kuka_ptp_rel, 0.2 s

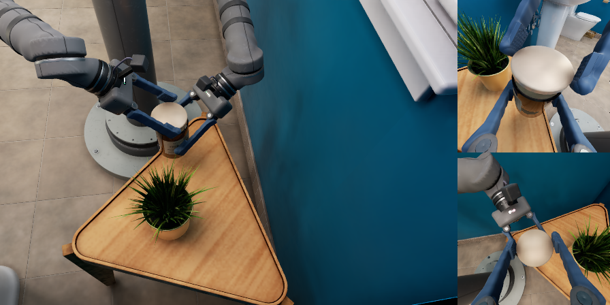R joints 10 11 -28 96 73 -84 151, 457 27 706, 14 68 -72, 98 -20 0, 80. L joints 3 6 -10 76 86 -75 113, 458 26 618, 21 -81 -55, -97 -25 0, 79. Camera 906 -58 1317, -44 25 -86, 35 93 9

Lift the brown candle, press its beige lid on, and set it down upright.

R: PTP_REL {A1 -0.03, A2 -0.32, A3 -0.03, A4 -0.93, A5 -0.35, A6 0.69, A7 -0.88}
R: GRIP(70.4)
L: GRIP(69.0)
